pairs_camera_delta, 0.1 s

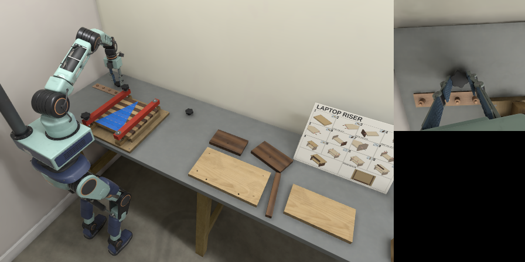R -539 -334 1744, -1 73 69, 96 20 -20, 42. Base. Camera 991, 2 -73 -68

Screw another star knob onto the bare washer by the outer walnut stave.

position x=+0 y=-10 z=-10 grip=-10
